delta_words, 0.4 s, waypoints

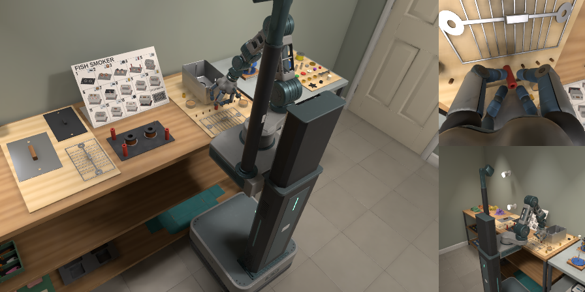R 79 997 1418, -36 93 8, -91 -37 20, 33, tips 0 -26 157, 26 0 157, 0 26 157, -26 0 157. Base. Camera 1063, 6 68 73, 100 -9 0

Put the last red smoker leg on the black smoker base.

R down 1 close 10t500505500i496500500m500495500r504500500 B500500500
